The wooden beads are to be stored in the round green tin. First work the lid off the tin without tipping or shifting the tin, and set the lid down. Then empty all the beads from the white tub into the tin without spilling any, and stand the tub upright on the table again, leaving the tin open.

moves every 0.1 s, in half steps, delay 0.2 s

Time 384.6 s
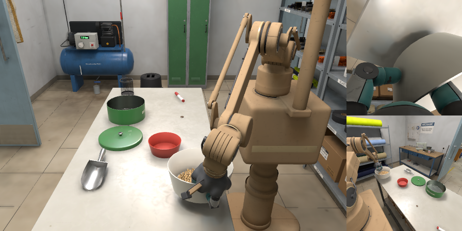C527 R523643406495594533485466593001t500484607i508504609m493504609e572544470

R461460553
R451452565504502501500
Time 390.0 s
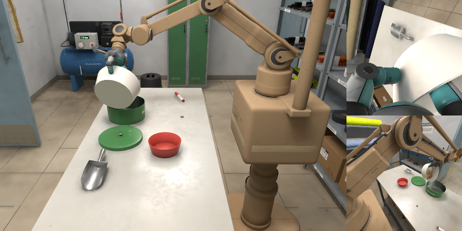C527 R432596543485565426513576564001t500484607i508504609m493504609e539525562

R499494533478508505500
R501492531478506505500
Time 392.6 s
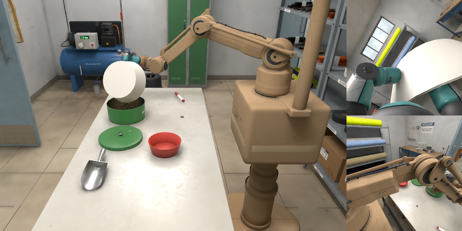C527 R441595583466474410491597476001t500484608i508504609m493504609e536554589

R502498500498500500500
Rt500509492
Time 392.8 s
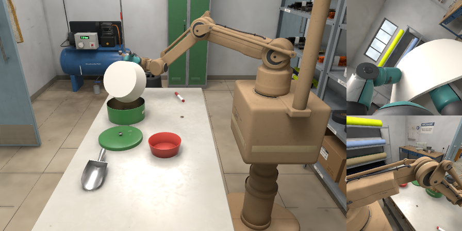C527 R441595584467471410490596473001t500484608i508504609m493504609e536555589

hold
hold
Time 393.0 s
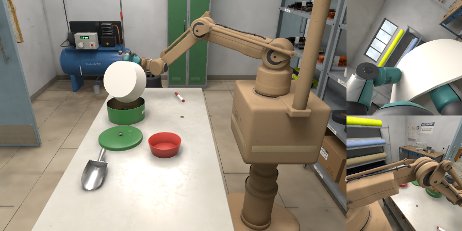C527 R441595584467471410490596473001t500484608i508504609m493504609e536556589

hold
hold
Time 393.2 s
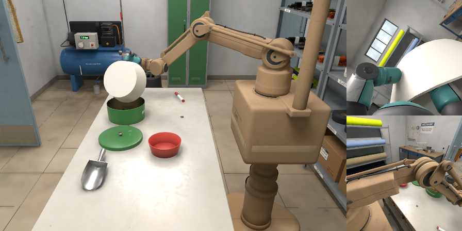C527 R441595585466471411490596472001t500484608i508504609m493504609e536556589

hold
R500496498
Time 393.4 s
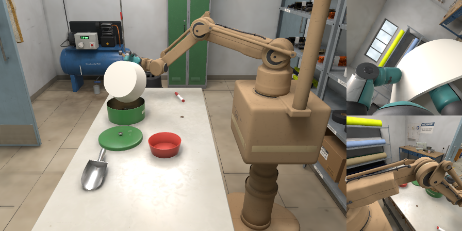C527 R441595585466471410490596472001t500484608i508504609m493504609e536556589

hold
hold
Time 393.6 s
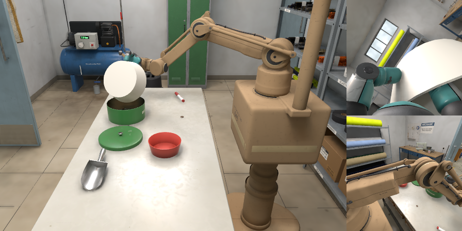C527 R441595585466471410490596472001t500484608i508504609m493504609e536556589

R502498500498500502500
hold
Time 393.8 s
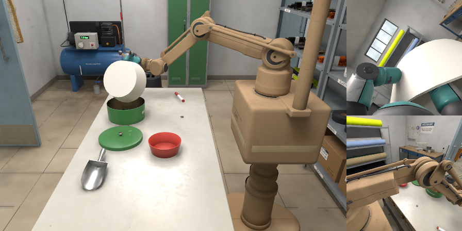C527 R441595584466471410490596472001t500484608i508504609m493504609e536555589

R500496490504500499500
R500488473511498496500
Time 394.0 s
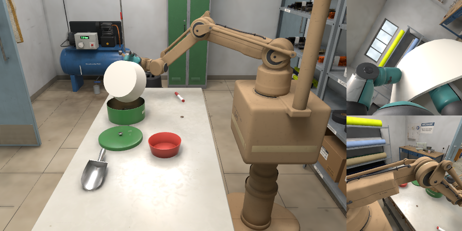C527 R441595584466471411490596472001t500484608i508504609m493504609e536556589

R501482449520498492500
R502478427529496490500
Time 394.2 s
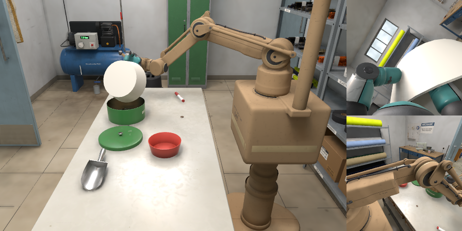C527 R441595584466471410490596473001t500484608i508504609m493504609e536555589

R505476413533496489500
R509480408535496489500
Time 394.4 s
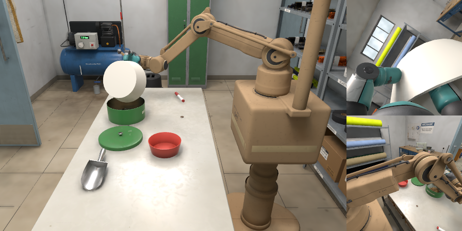C527 R441593579467479408493598480001t500484608i508504609m493504609e537549587

R514486403535494489500
R517492399533494489500
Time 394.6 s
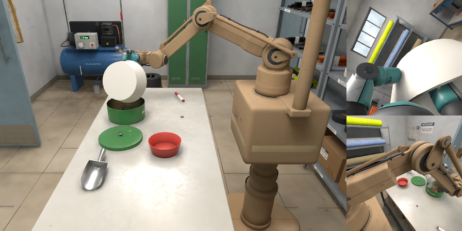C527 R441591569467491406497600492001t500484608i508504609m493504609e538540582

R519498398535494489500
R521504398535494489500
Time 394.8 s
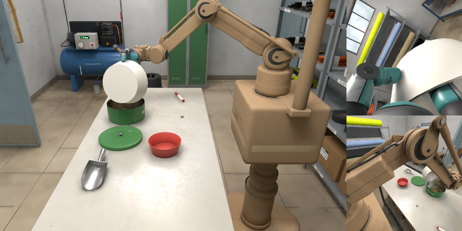C527 R442590562469502405500600502001t500485608i508504609m493504609e540531576

R523508397535494489500
R525510397535494489500
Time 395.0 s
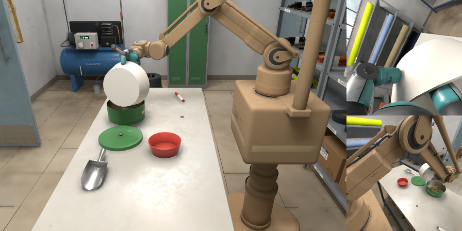C527 R444590548472519406505598518001t500485608i508504609m493504609e542524570

R527510397535492491500
R532506396534492493500
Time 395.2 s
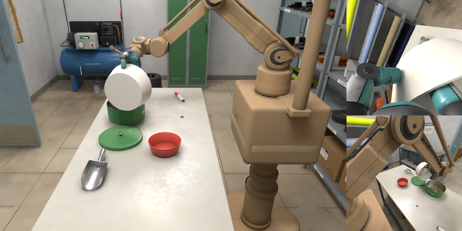C527 R447591537475532409508595531001t500485608i508504609m493504609e545518564

R534504397534494493500
R535502397534494493500
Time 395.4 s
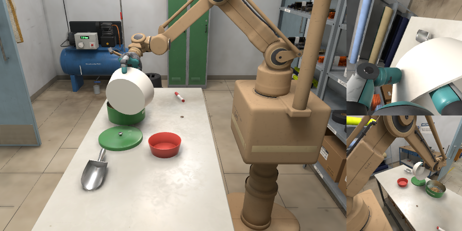C527 R449592525479544413511590543001t500485608i508504609m493504609e548513557

R539504398534492493500
R541508399534492493500
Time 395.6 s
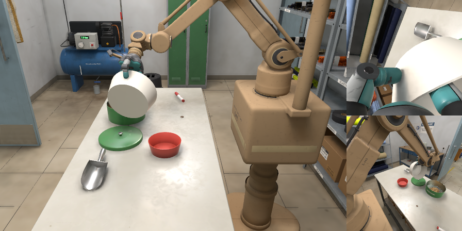C527 R453593514482555419512583554001t500485608i508504609m493504609e551509551

R541510399534494495500
R545512401532492495500
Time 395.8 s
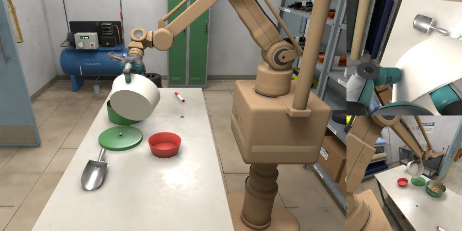C527 R457594503486566426512575565001t500485608i508504609m493504609e555505544

R546514404532492495500
R548516404534492495500
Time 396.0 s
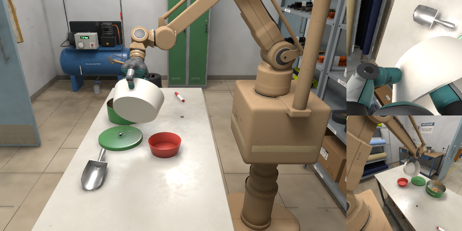C527 R461595492489575435512566574001t500485608i508504609m493504609e558503539

R550520407533492497500
R554522408531492497500
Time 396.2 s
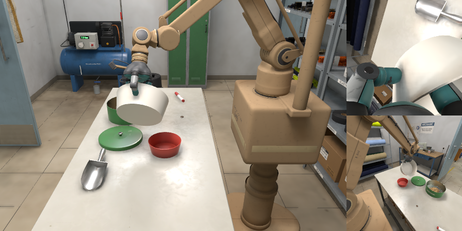C527 R466597481493582444511557582001t500485608i508504609m493504609e560502533

R555524410531492497500
R557528412533492499500
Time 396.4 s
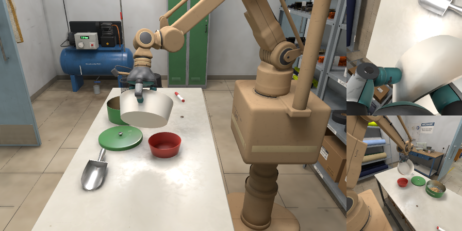C527 R471600471496589454509546588001t500485608i508504609m493504609e562502527

R559530413533492499500
R560532415533492499500
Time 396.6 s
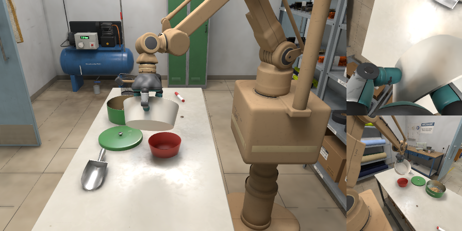C527 R477603461498594465506535593001t500485608i508504609m493504609e563503521

R560534417533490499500
R562538418533490499500
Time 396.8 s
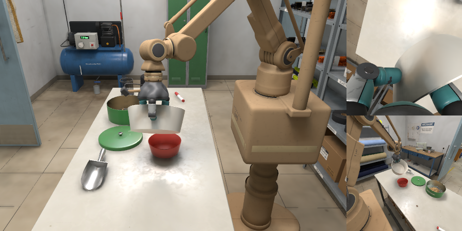C527 R483606452499597477504523597001t500485608i508504609m493504609e564505514

R565542422533492501500
R566546427533492501500
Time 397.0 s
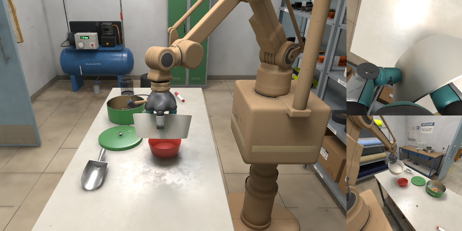C527 R488609445500599486501514599001t500485608i508504609m493504609e564509507

R563552430533490501500
R560560434533490501500
